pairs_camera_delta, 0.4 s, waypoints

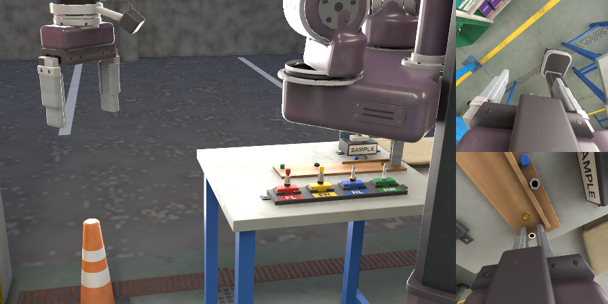R 492 23 1596, -1 94 34, 14 -33 93, 22. L -210 -61 792, -1 95 33, 53 -27 80, 94. Base. Camera 562, 1 -94 -33

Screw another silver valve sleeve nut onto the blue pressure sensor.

R: position x=+0 y=-8 z=-3 grip=-22 | L: position x=+0 y=+0 z=+0 | base forward=+0 left=+0 turn_left=+0.0
